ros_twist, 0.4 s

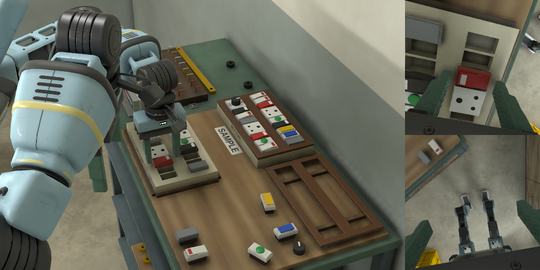R 427 -62 359, 0 0 -100, 0 -100 0, 110. L 452 307 68, 0 0 -100, -91 -41 0, 56. Base. Camera 628 -751 934, -6 79 -60, 100 6 -2

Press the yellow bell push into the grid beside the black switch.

right_twist: {linear: {x: 0.000, y: 0.000, z: 0.000}, angular: {x: 0.00, y: 0.00, z: 0.00}}
right_gripper: {position: 0.110}
left_twist: {linear: {x: 0.000, y: 0.000, z: 0.058}, angular: {x: 0.00, y: 0.00, z: 0.00}}
left_gripper: {position: 0.056}
cmd_vel: {linear: {x: 0.000, y: 0.000}, angular: {z: 0.000}}
